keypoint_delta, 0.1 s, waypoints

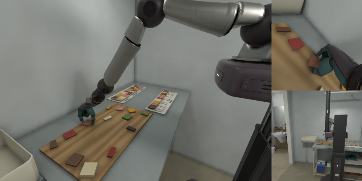R -251 387 553, 0 100 0, -97 -1 25, 27, tips 15 17 125, 15 75 126, 7 43 74, -10 40 66, -21 39 60. Base. Camera 1212, 1 35 94, 100 -2 0

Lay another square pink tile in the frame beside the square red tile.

R500500500486500503515500496t501512498i501489497m500500497r500500497l500500497 B500500500
